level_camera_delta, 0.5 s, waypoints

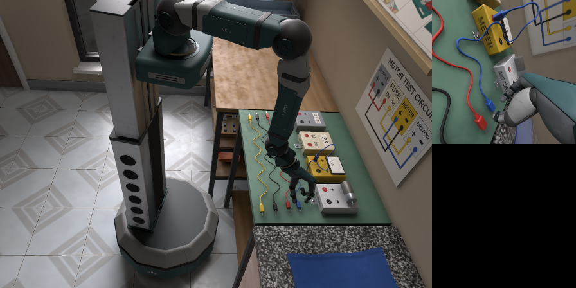R 377 924 624, 3 87 -50, 100 1 7, 14, tips 15 26 124, 15 67 125, 6 43 74. Base. Camera 1762, 6 73 68, 100 -8 0

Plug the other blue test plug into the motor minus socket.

R500521499499499499501t500500500i500500500m501500500 B500500500
